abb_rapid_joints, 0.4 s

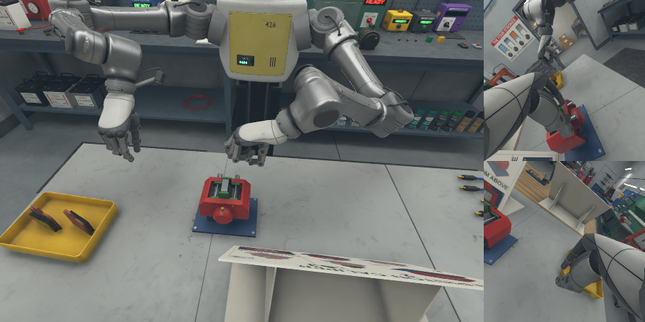R joints 75 75 -64 105 -111 67 -128, 638 -273 1046, 0 0 -100, 100 -1 0, 8, tips 16 33 135, 16 68 136, 7 47 80, -11 43 71. L joints 57 39 -36 108 87 -69 -19, 622 12 1037, 6 -22 -97, -8 97 -22, 12, tips 16 -31 122, 18 -72 123, 7 -47 79, -11 -43 70. Torso joints 720. Camera 1059 64 1463, -71 -9 -69, -14 99 1
T_ROB_R: MoveAbsJ [74.5,75.1,-64.2,104.9,-111.4,67.1,-127.5], vmax, fine, tool0;
T_ROB_R: g_MoveTo 8.3;
T_ROB_R: Set_thumb [15.6,33.0,134.5];
T_ROB_R: Set_index [16.4,68.1,135.7];
T_ROB_R: Set_middle [7.1,46.8,79.9];
T_ROB_R: Set_ring [-11.1,43.2,71.3];
T_ROB_L: MoveAbsJ [56.5,38.5,-36.4,108.1,86.7,-69.3,-18.7], vmax, fine, tool0;
T_ROB_L: g_MoveTo 12.5;
T_ROB_L: Set_thumb [16.4,-30.7,121.7];
T_ROB_L: Set_index [17.7,-71.5,123.3];
T_ROB_L: Set_middle [6.7,-47.2,78.8];
T_ROB_L: Set_ring [-10.6,-43.4,70.4];
Set_torso [719.6];

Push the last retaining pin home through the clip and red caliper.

T_ROB_R: g_MoveTo 8.2;
T_ROB_R: Set_thumb [15.7,33.1,134.6];
T_ROB_R: Set_index [16.2,68.3,135.7];
T_ROB_R: Set_middle [7.0,47.0,79.4];
T_ROB_R: Set_ring [-11.1,43.2,71.4];
T_ROB_L: MoveAbsJ [62.1,46.6,-32.5,110.8,95.9,-79.5,-15.2], vmax, fine, tool0;
T_ROB_L: g_MoveTo 12.6;
T_ROB_L: Set_thumb [16.7,-30.5,121.7];
T_ROB_L: Set_index [18.1,-70.6,123.2];
T_ROB_L: Set_middle [6.6,-47.4,79.8];
T_ROB_L: Set_ring [-10.6,-43.4,71.4];
